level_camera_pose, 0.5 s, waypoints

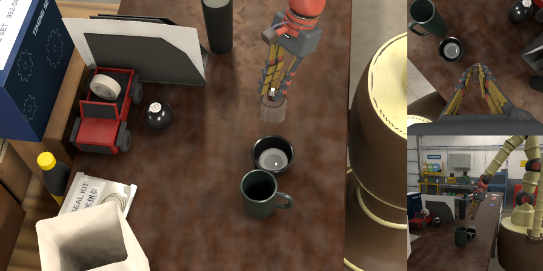R 63 1040 722, -28 93 -24, -65 0 76, 20. Camera 1149, -8 86 50, 100 9 0
R516760430472593476435500576020

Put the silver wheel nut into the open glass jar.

R516764430472593476435500576035
